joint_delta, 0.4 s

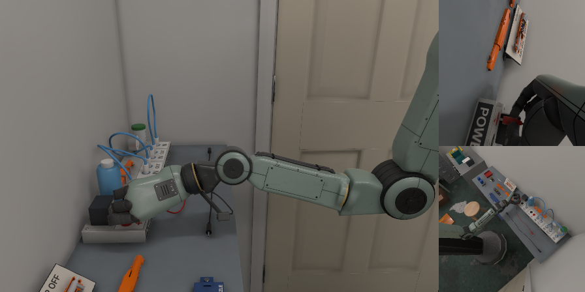R joints -31 6 99 14 -33 -81, 639 340 56, 88 1 -48, 6 99 12, 0, tips 21 44 128, 25 69 131, 8 54 75, -14 52 67. Torso joints 655. Base. Camera 106 768 467, 51 -77 -37, -84 -55 0

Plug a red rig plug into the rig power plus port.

R501500494504504495500t505521488i503480488m500500499r500500499 B500500500
